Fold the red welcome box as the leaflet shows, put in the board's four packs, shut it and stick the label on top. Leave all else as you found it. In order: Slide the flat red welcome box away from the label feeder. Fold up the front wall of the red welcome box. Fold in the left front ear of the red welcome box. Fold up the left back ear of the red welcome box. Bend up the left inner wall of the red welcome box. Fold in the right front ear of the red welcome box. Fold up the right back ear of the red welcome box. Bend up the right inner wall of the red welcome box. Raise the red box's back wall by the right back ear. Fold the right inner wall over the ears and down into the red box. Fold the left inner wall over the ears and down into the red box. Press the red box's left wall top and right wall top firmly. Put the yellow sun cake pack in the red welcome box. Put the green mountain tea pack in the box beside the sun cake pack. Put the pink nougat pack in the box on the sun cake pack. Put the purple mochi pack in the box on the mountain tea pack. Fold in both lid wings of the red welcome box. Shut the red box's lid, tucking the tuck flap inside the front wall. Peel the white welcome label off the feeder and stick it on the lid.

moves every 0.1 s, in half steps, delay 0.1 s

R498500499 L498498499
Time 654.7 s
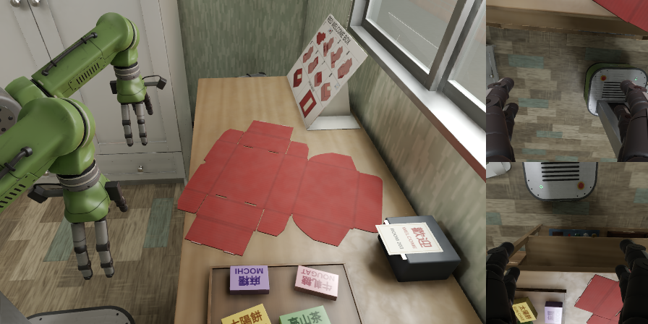C540 R433622348500600500489500599126t518426647i518574647m482574647r482426647e385575290 L427622443500600500511500401126t518574647i518426647m482426647r482574647e376578388

hold
R498498499e500498500 Le502514501
hold
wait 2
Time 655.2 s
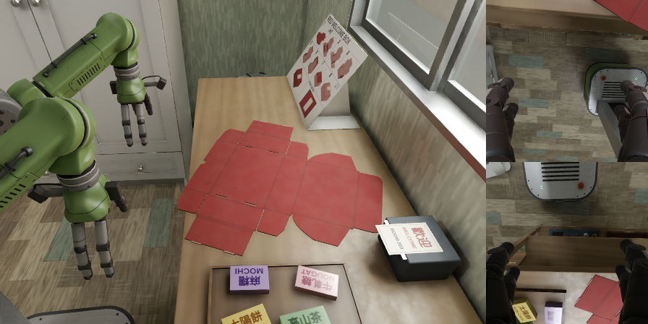C540 R433622348500600500489500599126t518426647i518574647m482574647r482426647e385575290 L427622443500600500511500401126t518574647i518426647m482426647r482574647e376579388

hold
hold
B500501500
B501505500
B502513499
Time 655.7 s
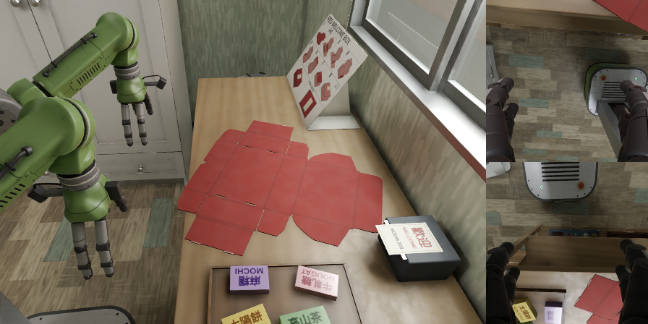C540 R433622348500600500489500599126t518426647i518574647m482574647r482426647e385575290 L427622443500600500511500401126t518574647i518426647m482426647r482574647e376579389

B503522498
B504530498
B506537498
B507543497
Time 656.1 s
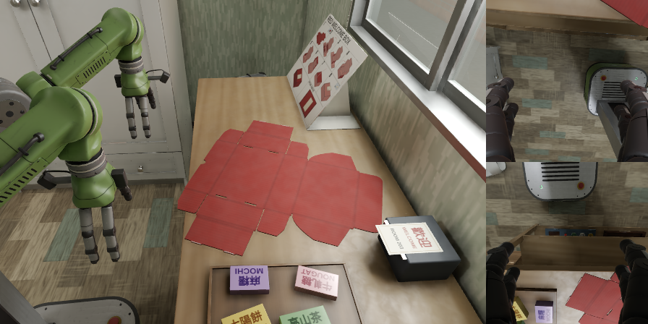C540 R434622358500600500490500599126t518426647i518574647m482574647r482426647e385575299 L428622453500600500510500401126t518574647i518426647m482426647r482574647e377579397

B508549496
B508553496
B509557496
B509559496
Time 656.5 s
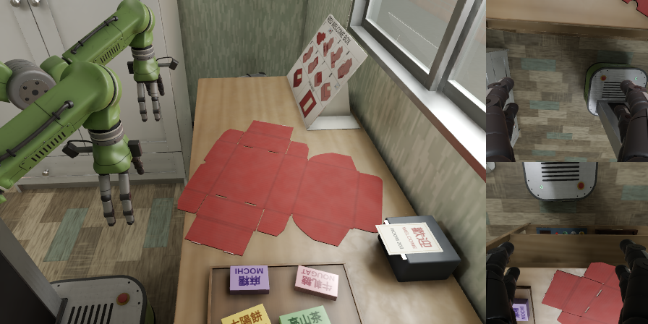C540 R435622380500600500491500600126t518426647i518574647m482574647r482426647e386575320 L431622475500600500509500400126t518574647i518426647m482426647r482574647e378579419

B509561496
B509561496
B509560496
B509557496
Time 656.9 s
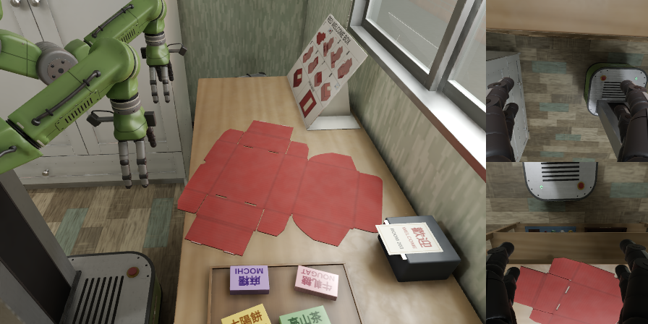C540 R437622407500600500492500600126t518426647i518574647m482574647r482426647e387575346 L434622502500600500508500400126t518574647i518426647m482426647r482574647e381579445

B509554496
B508551496
B507546496
B506539497
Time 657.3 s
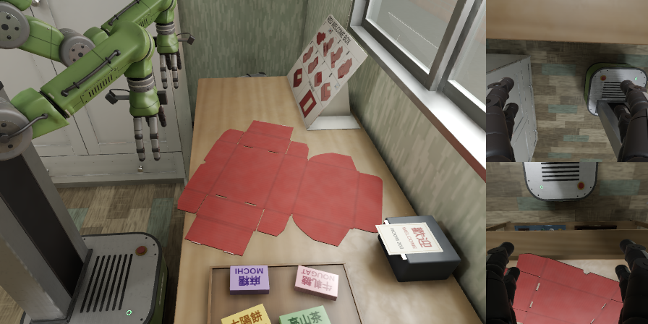C540 R439622427500600500493500600126t518426647i518574647m482574647r482426647e389575371 L437622522500600500507500400126t518574647i518426647m482426647r482574647e383579470

B505532498
B504525498
B502517499
B501509500
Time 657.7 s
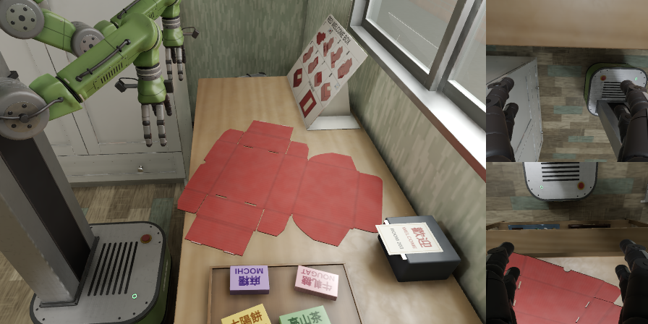C540 R441622443500600500494500600126t518426647i518574647m482574647r482426647e390575385 L439622537500600500506500400126t518574647i518426647m482426647r482574647e385579484

hold
hold
hold
hold
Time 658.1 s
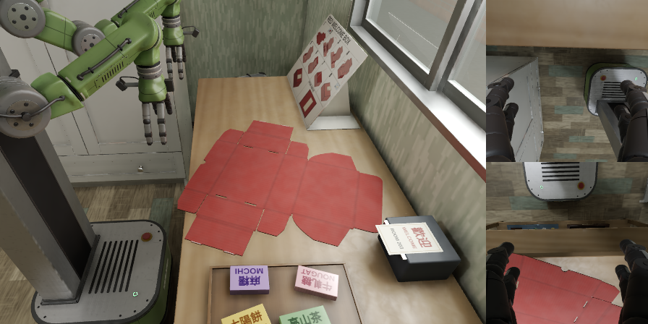C540 R441622443500600500494500600126t518426647i518574647m482574647r482426647e390575388 L439622538500600500506500400126t518574647i518426647m482426647r482574647e385579487

hold
E498500
E482500
E453500
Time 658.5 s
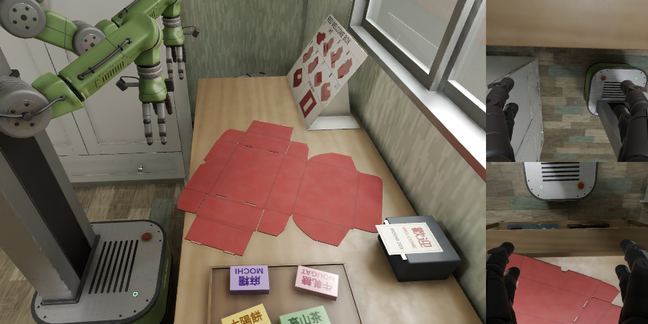C540 R441622444500600500494500600126t518426647i518574647m482574647r482426647e390575388 L439622539500600500506500400126t518574647i518426647m482426647r482574647e385579487

E419500
E391500
E376500
E378500
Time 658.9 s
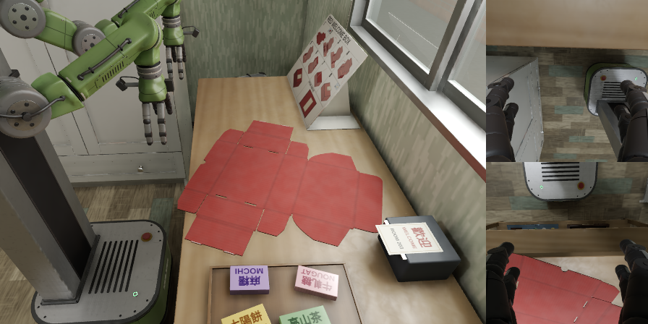C540 R441622443500600500494500600126t518426647i518574647m482574647r482426647e390575388 L439622538500600500506500400126t518574647i518426647m482426647r482574647e385579487

E396501
E429501
hold
hold
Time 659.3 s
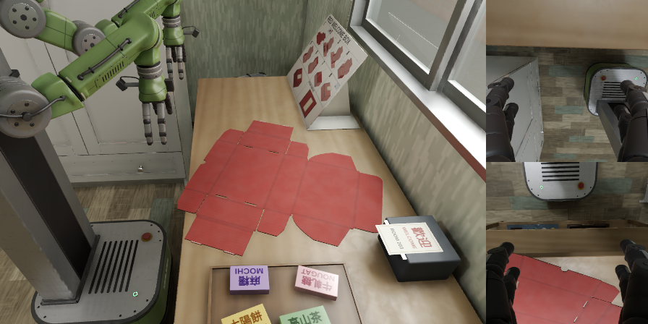C540 R441622444500600500494500600126t518426647i518574647m482574647r482426647e390575388 L439622538500600500506500400126t518574647i518426647m482426647r482574647e385579487

hold
hold
hold
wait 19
R501500494 L505498495500504500500t500499500i500501500m500501500r500499500
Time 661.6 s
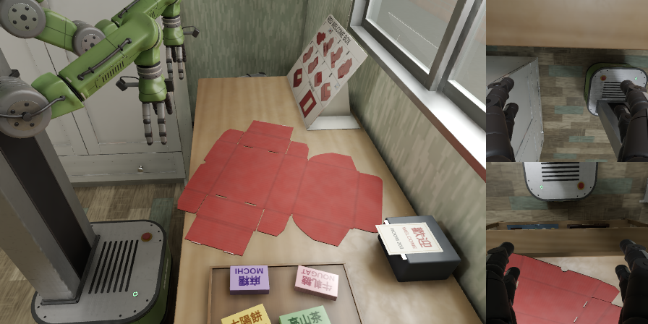C540 R441622444500600500494500600126t518426647i518574647m482574647r482426647e390575388 L439622538500600500506500400126t518574647i518426647m482426647r482574647e385579487

R516500474501500498500t500506500i500494500m500494500r500506500e496510493 L535498473503526503500t500494500i500506500m500506500r500494500e502498501
R534498453503500495500t500512500i500489500m500489500r500511500 L564498450503552505500t500488500i500512500m500512500r500488500
R543498445503500495500i500489500m500489500r500511500 L580498440504562507500t500489500i500512500m500512500r500488500
R542498443501500496500t500509499i500489499m500489499r500511499 L582498440506562507500t500491500i500511500m500511500r500489500
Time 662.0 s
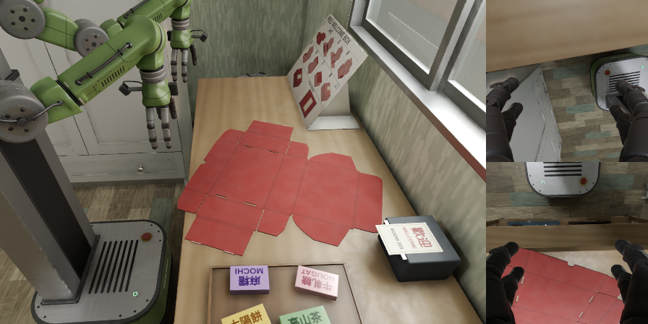C540 R446622437502600501494499600115t518435647i518566647m482566647r482434647e389576386 L449622532497600502480502402115t518565647i518435647m482435647r482565647e388579487

R542500443501500496500t500506500i500489500m500489500r500511500 L580500440505562505500t500494500i500511500m500511500r500489500
R543500445503500495500t500506500i500489500m500489500r500511500 L579500441505562503500t500495500i500511500m500511500r500489500
R541500445503500495500t500506500i500495500m500495500r500505500 L579498441505562503500t500495500i500510500m500510500r500490500
R541498445501500494500t500506500i500496500m500496500r500504500 L580498440505564503500t500493500i500504500m500504500r500496500
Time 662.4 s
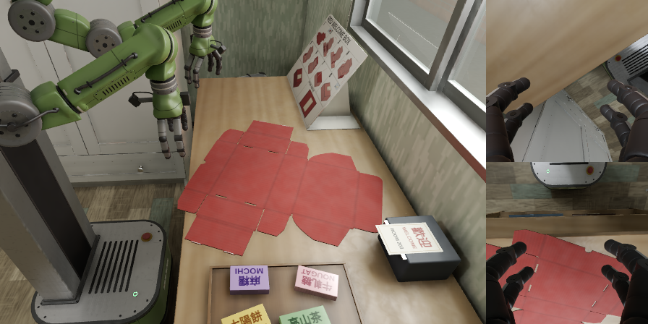C540 R456622425504600504494497600094t518443647i518553647m482553647r482447647e388577384 L467622519495599509437504423093t518557647i518448647m482448647r482552647e398579488

R541498445501500494500t500507500i500496500m500496500r500504500 L580498440507564503500t500492500i500503500m500503500r500497500
R543500445501500496500t500499500i500494500m500494500r500506500 L579498442508562500500t500500501i500506500m500506500r500494500
R543502449503500495500t500509501i500479499m500479499r500521499 L579500442506560499500t500491500i500521498m500521498r500479498
R544502451503500493500t500501500i500499500m500499500r500501500 L577502443506562499500t500499500i500500499m500500499r500500499
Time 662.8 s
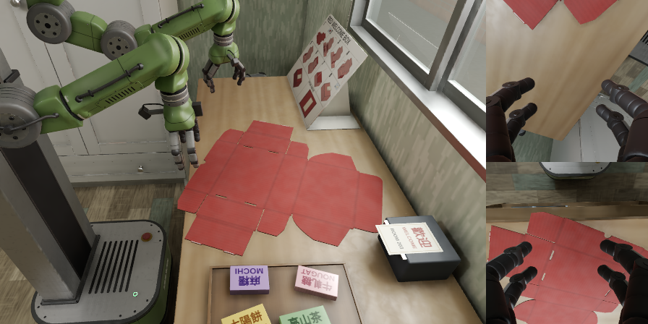C540 R466622413508600505494495600084t518448647i518548647m482548647r482452647e389577384 L485622506498599516408505462082t518552647i518453647m482453647r482547647e411579486

R547502454t500506500i500495500m500495500r500505500 L577504441508562498500t500493499i500505500m500505500r500495500
R550506458501500496500t500499499i500509500m500509500r500491500 L577506441507562496500t500501499i500489500m500489500r500511500
R552508461503500493500 L577508443507562494500i500493500m500493500r500507500
R555508464503500493500 L577510445507562494500
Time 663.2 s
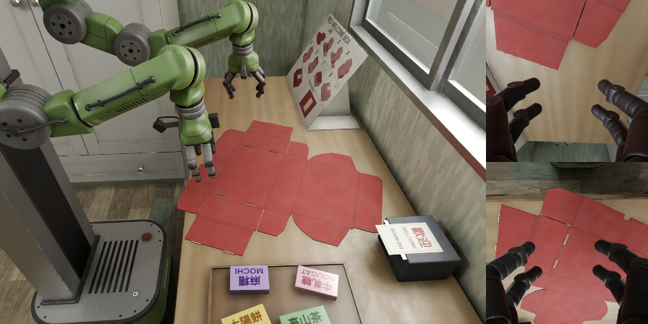C540 R477624403511599507493493600075t518453647i518544647m482544647r482456647e395578384 L503624493508598520401506509073t518546647i518457646m482457646r482543646e422580481

R556508466 L576510445506562492500m500497500
R559510470501500496500 L576510445504564491500
R559512472503500493500 L577512445504564491500
R559512470503500493500 L578512447504562491500
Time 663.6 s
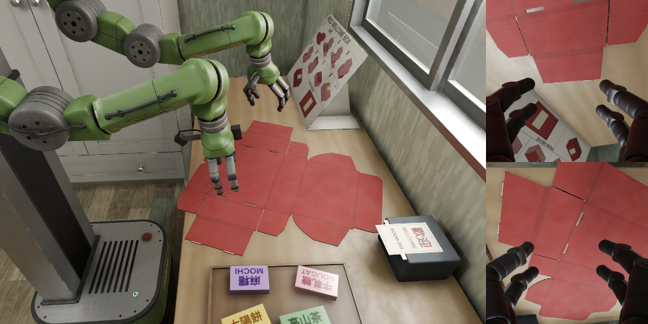C540 R488626397514599509493492599080t518452646i518547647m482547647r482453647e404579384 L519626482520596519413508549079t518548646i518452646m482452646r482548646e431579476

R557512470503500493500 L576510447502562491500
R559512472503500493500 L576510447502562491500
R559512472503500493500 L578510447502564489500
R553510473 L573510452502558489500
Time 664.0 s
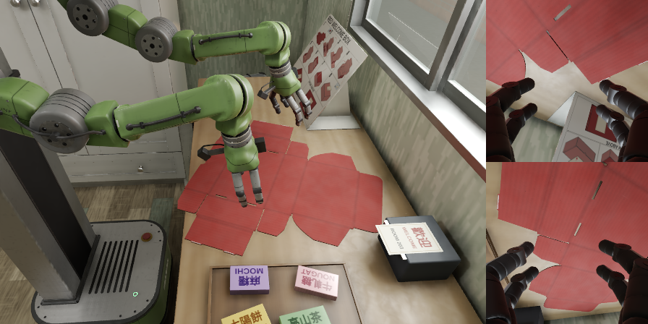C540 R504629389518598511492490599080t518452646i518547647m482547647r482453647e415579383 L539629467532594508452509587080t518548646i518452646m482452646r482548646e441573473

R531506484501500496500e527488494 L543506472500536492500
R509500496 L513500493
hold
hold
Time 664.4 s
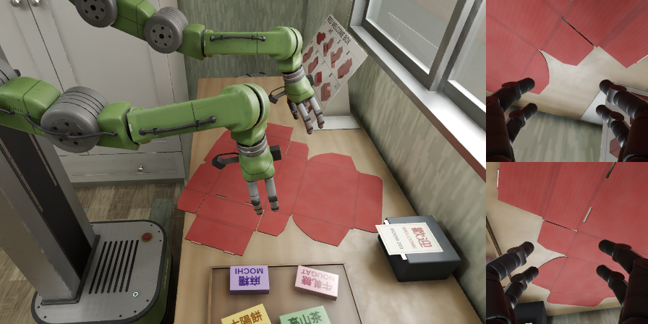C540 R510631386520597512492489599080t518452646i518547647m482547647r482453647e421577381 L548630462537593501473510596080t518548646i518452646m482452646r482548646e448566472

hold
hold
L499500502
L497498503
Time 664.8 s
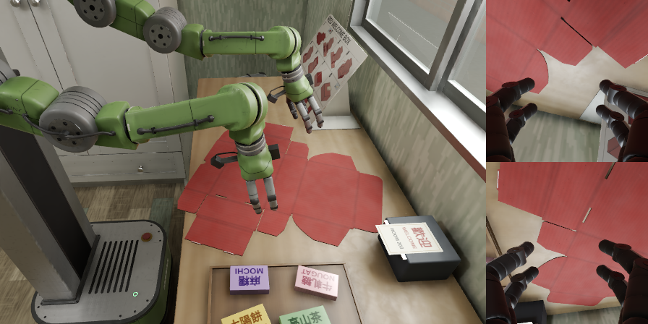C540 R510631386520597512492489599080t518452646i518547647m482547647r482453647e420577381 L548630462537593500472511596080t518548646i518452646m482452646r482548646e448567472

hold
hold
hold
hold
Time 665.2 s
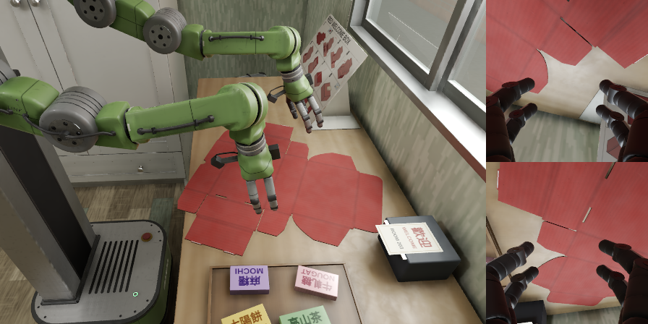C540 R510630386520597512492489599080t518452646i518547647m482547647r482453647e420577381 L548630462537593500472511596080t518548646i518452646m482452646r482548646e447567472

R498504500e506504499 L496504501e504506499
R498516500e504518499 L496516501e504520499
R498532500e504534499 L496532501e504534499
R498542500e504544499 L498542500e506540499
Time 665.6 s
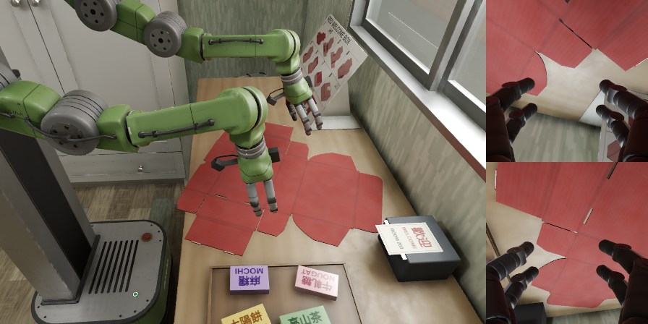C540 R510633386520597512492489599080t518452646i518547647m482547647r482453647e420579381 L547633462537593501472511596080t518548646i518452646m482452646r482548646e447569472

R498544500e504546499 L498544500e506542499
R498540500e504542499 L498540500e504542499
R498528500e504532499 L496528501e504530499
L496510501e502510500
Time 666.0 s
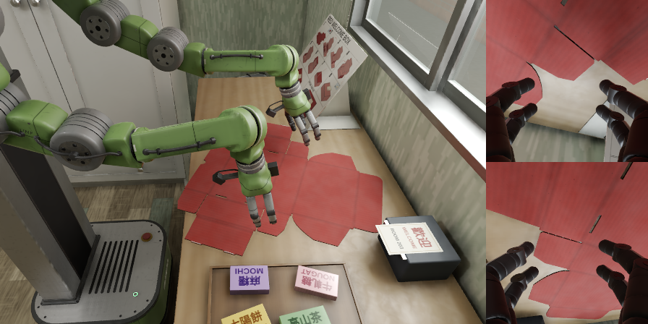C540 R510643386520597512492489599080t518452646i518547647m482547647r482453647e420589381 L548643462537593501472511596080t518548646i518452646m482452646r482548646e447579472

Le504496499
hold
hold
R498500500
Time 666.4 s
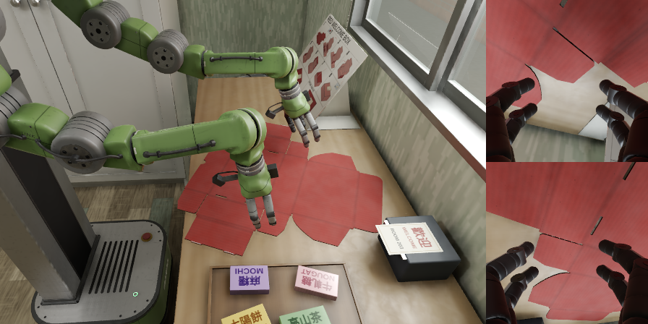C540 R510644386520597512492489599080t518452646i518547647m482547647r482453647e420591381 L547643462537593500472511596080t518548646i518452646m482452646r482548646e447581472

R498502500 L498502500
R498514500 L498514499
R498526499 L499524496
R497532497500500500500 L499532496
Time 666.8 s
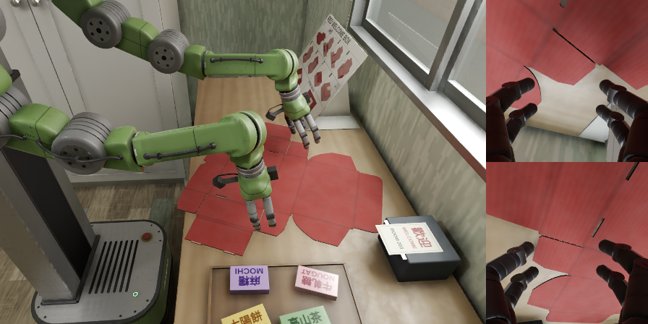C540 R510646386520597512492489599080t518452646i518547647m482547647r482453647e420591381 L548646462537593500472511595080t518548646i518452646m482452646r482548646e447581472

R496530499 L496528499500502500500
R496518509 L474518510499510506500
R496504517 L455504525496520511500
R493502522 L444504532495526515500
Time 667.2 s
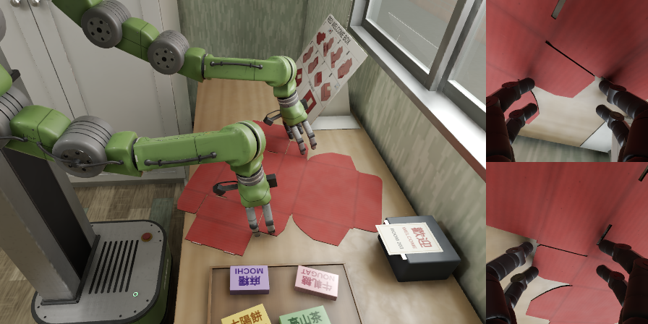C540 R510651386520597512492489599081t518451646i518547647m482547647r482453647e420593381 L546650462535594499475510596079t518547646i518452646m482452646r482548646e447582472

R493502524t500502501 L442504532495526515500t500502500
R495502524t500503501 L442504532497522513500
R497502523 L442504532498518511500
R497502523t500504500 L441504530498510509500
